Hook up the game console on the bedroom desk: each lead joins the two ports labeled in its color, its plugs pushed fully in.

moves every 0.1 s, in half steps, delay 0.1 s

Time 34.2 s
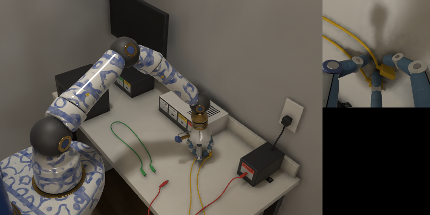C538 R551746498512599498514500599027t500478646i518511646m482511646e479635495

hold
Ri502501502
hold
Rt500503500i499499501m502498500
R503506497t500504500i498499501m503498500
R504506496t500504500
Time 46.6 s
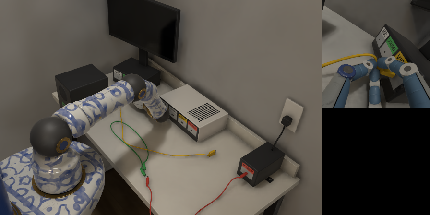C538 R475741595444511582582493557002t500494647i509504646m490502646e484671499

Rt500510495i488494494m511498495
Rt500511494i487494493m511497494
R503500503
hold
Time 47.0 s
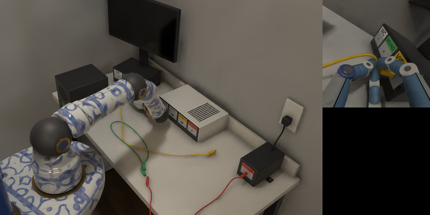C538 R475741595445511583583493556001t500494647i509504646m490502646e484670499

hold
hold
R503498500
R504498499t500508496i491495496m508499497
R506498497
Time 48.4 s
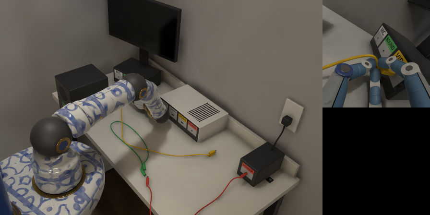C538 R476741594445511583583493555007t500490646i511507646m489505646e485670499

R509498492m490507501
R511498483t500496500i504502500m491506501
R514498475i501500500m491505501
R516498468
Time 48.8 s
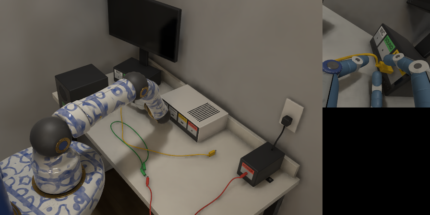C538 R478740592446511583583493555029t500478646i519511646m482512646e486668498

R516498468t500501500
R510498479m496500500
Rm497499500
R501500499m499498500
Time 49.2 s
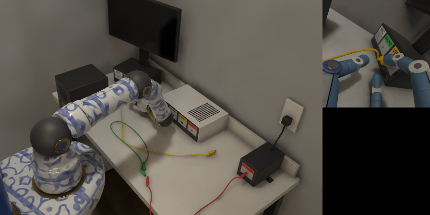C538 R480739587446512583583493555031t500478646i519511646m478514647e489665496

Rm499497500
R501500496m500497500
R507492479m501497500
R516482456496500499500
R526470435486500491500m502499500
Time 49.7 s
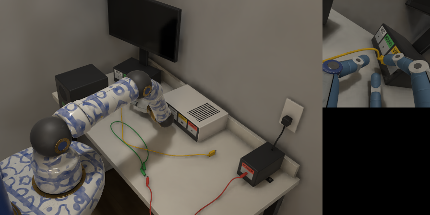C538 R481739585445512583583493555030t500478646i519511646m478511646e489664495

R533464422473500484500m502500500e493392482
R544460411463500477500m502501500
R553460403456498473500
R563462401454498473500
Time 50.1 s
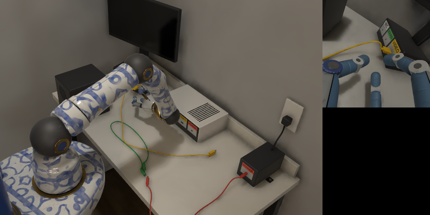C538 R488732569449531580583494556028t500478646i519511646m480511646e489643490

R567466403455498474500
R573470406456500473500
R577474407455500471500e462446490
R580478410456500473500e465462498
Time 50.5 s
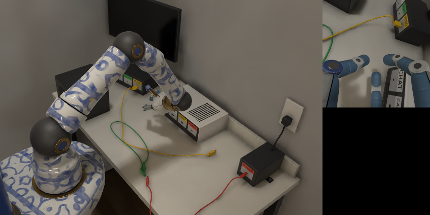C538 R503726547458564565582496557028t500478646i519511646m481511646e482623484

R584482414456500473500
R588486416456500473500
R590488417456500473500
R593492420456502473500
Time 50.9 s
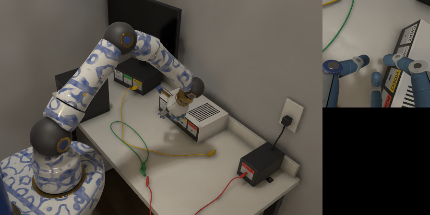C538 R521722527473587541582498558028t500478646i519511646m481511646e477617484

R594496424458502474500e496526524
R594500430459500473500e503536528
R592504437461500474500e508542528
R582508447465502476500e510542527
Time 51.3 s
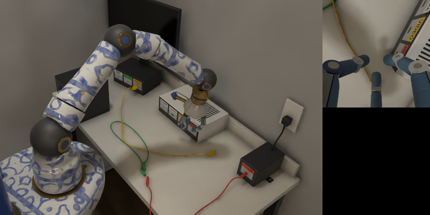C538 R541722510490599513582500557028t500478646i519511646m481511646e476622487

R568510458470502479500e510542524
R550512473479500484500
R535512485487500490500
R520508494494500494500
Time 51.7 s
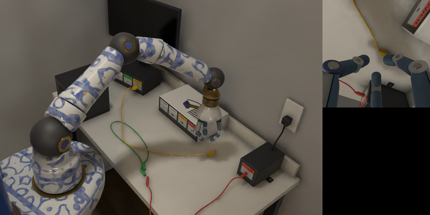C538 R556724500504600493583501556028t500478646i519511646m481511646e479630492

R507502499497500497500
hold
hold
R501522499500498500500
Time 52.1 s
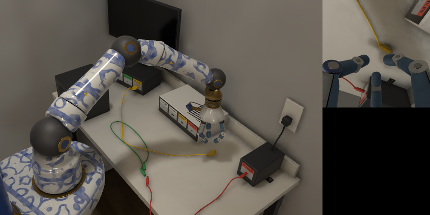C538 R558725499506599490583501556028t500478646i519511646m481511646e480632492

R503548500
R501570501501498499500
R501580501500498497500
R499572499
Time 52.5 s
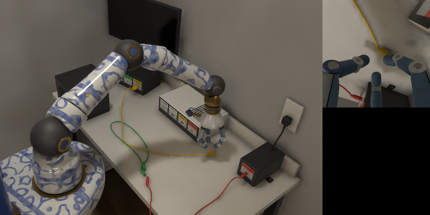C538 R559734499506599490582500557028t500478646i519511646m481511646e482637493

R499558499
R496538499e506522506
R497522500e500514506
R499510499e500508503
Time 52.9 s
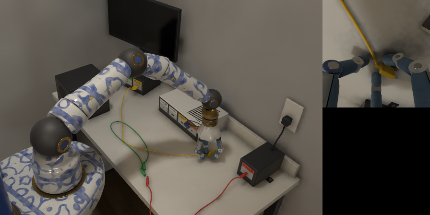C538 R558746499507599490582500558028t500478646i519510646m481511646e484643494

Ri502501502e501506501
hold
Rt500499501i503501503
Rt500502500i502501502m502499500
R497508497t500504500i499499502m504498500
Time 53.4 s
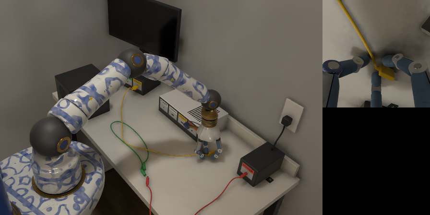C538 R558747499507599490582499558027t500479646i517510645m481511646e484644495

R494506494t500505500
Rt500504500m504498500
R499504496t500504500i499498501m504497500
Rt500504500i499498501m504497500
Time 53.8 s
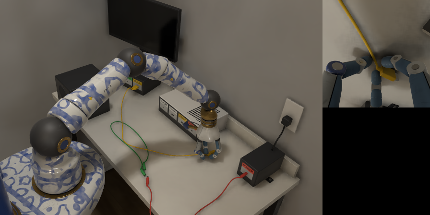C538 R558747499508599490582499558019t500483646i515510645m485509647e484643495

Rt500504500i499498501m504497500
Rt500504500i498498501m504498500
Rt500504500m505498500
Rt500504500i498498501m505498500
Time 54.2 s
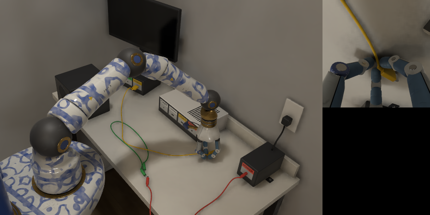C538 R558747499508599490582500558010t500488646i512508645m489506647e484643495

Rt500504500i498498501m505497500
Rt500504500i498498501m500500499
Rt500504500i497498501
Rt500505500i496498501
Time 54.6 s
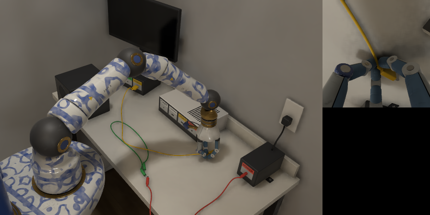C538 R558746499508599490582499558005t500492647i511506646m490505648e484643495

Rt500505499
Rt500506500i500499500
R500506497501500501500t500505498i496497498m505498498
R499504499510500507500t500508495i491494495m510495495
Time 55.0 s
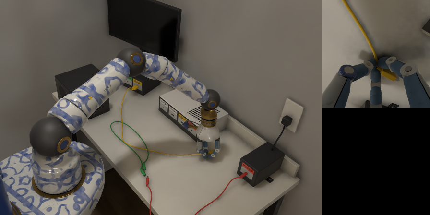C538 R557746499507599490582499558004t500495648i510507647m489506647e484643495

R496502499520500514500t500511493i487491492m514492492
R492496500530500519500m514493493
R484490501537500523500t500509495i489492494m512494494
R477482505544502530500
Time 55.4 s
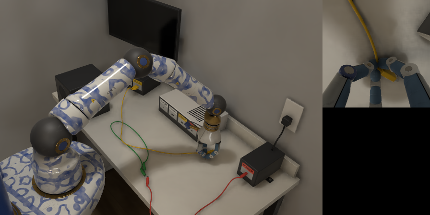C538 R556746499497600507582499557001t500496647i509506646m490504646e489640488

R473478510549502533500t500510495i488492493m513494493
R467474512551500531500e546494432
R462472515551500531500e539500439
R456470521551502534500
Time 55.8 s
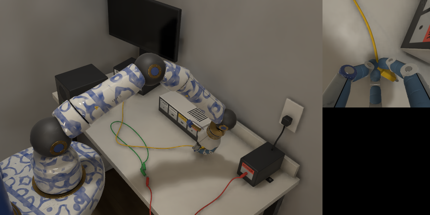C538 R549742503476589539583498556001t500496647i509506647m490504647e499636474

R453468524551502534500
R449468528551500534500
R446470534551500534500
R443472536549500533500
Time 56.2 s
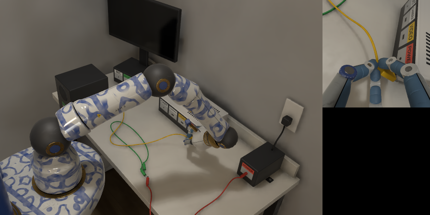C538 R538735509458561567584498555001t500496647i509507647m490504647e506638463

R446476536545500531500
R454484534539500526500
R463494531532500521500
R474502522524500516500
